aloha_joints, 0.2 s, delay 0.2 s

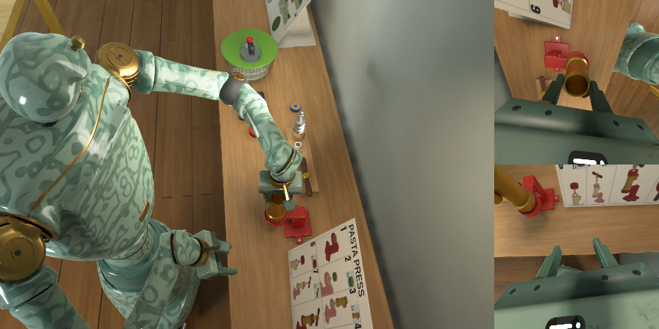R joints 46 34 -73 126 52 -97 -97, 403 -57 176, 50 26 -82, 46 -89 0, 60. L joints 66 26 -66 89 108 -124 -160, 494 138 209, 0 1 -100, -98 -20 0, 48. Torso joints 408. Camera 533 -356 1198, -13 50 -85, 97 24 -1
[1.158, 0.461, -1.155, 1.555, 1.880, -2.164, -2.787, 0.43, 0.804, 0.588, -1.282, 2.196, 0.909, -1.690, -1.687, 0.54, 0.408]

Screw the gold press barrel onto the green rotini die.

[1.157, 0.461, -1.156, 1.554, 1.879, -2.161, -2.780, 0.58, 0.804, 0.588, -1.282, 2.195, 0.909, -1.689, -1.688, 0.54, 0.408]
